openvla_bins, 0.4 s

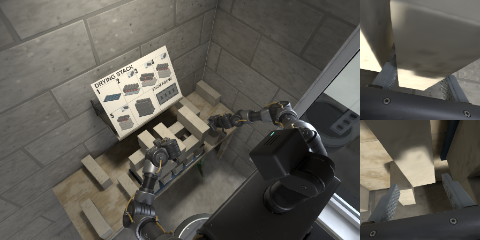R 166 26 1496, -54 9 84, -62 63 -47, 70. L -135 138 1175, -47 5 88, -73 54 -42, 60. Base. Camera 2068, 5 -56 -83

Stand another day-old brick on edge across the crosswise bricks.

128 128 128 128 128 128 162 131 135 141 128 128 128 116 128 128 128
